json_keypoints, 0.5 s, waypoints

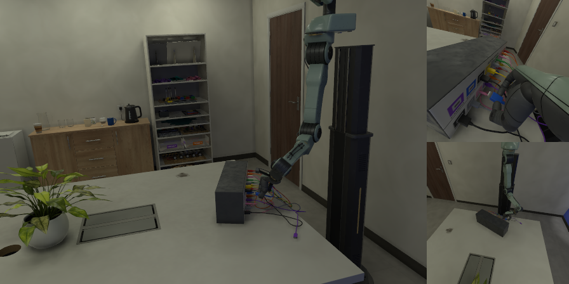R 451 123 864, 33 -14 -93, -29 -96 5, 6, tips 22 37 128, 24 72 131, 8 54 75, -13 52 67. Base. Camera 927 1598 1574, -16 -95 -26, -98 18 -5
{"arm": {"points": [411.5, 139.9, 975.7, 455.1, 135.2, 863.3, 447.6, 110.0, 864.5], "thumb": [22.5, 37.3, 128.4], "index": [24.0, 71.7, 130.5], "middle": [8.3, 53.8, 75.3], "ring": [-13.4, 51.6, 67.0]}, "base": [0.0, 0.0, 0.000]}

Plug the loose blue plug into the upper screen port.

{"arm": {"points": [429.2, 133.3, 979.1, 463.1, 128.7, 863.7, 457.5, 109.6, 864.5], "thumb": [23.5, 42.7, 126.4], "index": [25.0, 65.7, 127.5], "middle": [8.3, 53.8, 76.0]}, "base": [0.1, 0.0, 0.000]}
